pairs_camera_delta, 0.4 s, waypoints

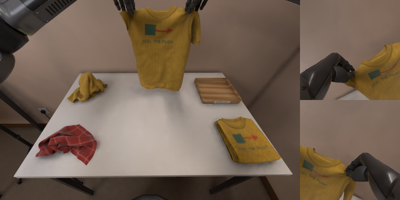R 146 -335 470, -18 28 94, -1 -96 28, 0, tips 14 43 125, 22 53 127, 1 50 125, -13 47 121, -28 49 110. L -69 -333 469, 17 28 94, 1 96 -29, 0, tips 17 -40 125, 22 -53 127, 4 -50 125, -12 -47 122, -28 -49 109. Base. Head 0 42. Camera 1346, 0 -69 -72

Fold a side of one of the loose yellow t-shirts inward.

R: position x=+2 y=+157 z=-40 rotation rx=-8.7 ry=+0.0 rz=+0.1 thumb thumb_x=+7 thumb_y=+41 thumb_z=-26 index index_x=-4 index_y=-27 index_z=-14 middle middle_x=+3 middle_y=-11 middle_z=-6 ring ring_x=+0 ring_y=+0 ring_z=+0 little little_x=+0 little_y=+1 little_z=+0 | L: position x=+1 y=+157 z=-40 rotation rx=-8.6 ry=+0.1 rz=-0.1 thumb thumb_x=+4 thumb_y=-43 thumb_z=-25 index index_x=-5 index_y=+27 index_z=-14 middle middle_x=+1 middle_y=+11 middle_z=-6 ring ring_x=+0 ring_y=+0 ring_z=+0 little little_x=+0 little_y=+0 little_z=+0 | base forward=+0 left=+0 turn_left=+0.0 | head pan=-0.2 tilt=+0.0
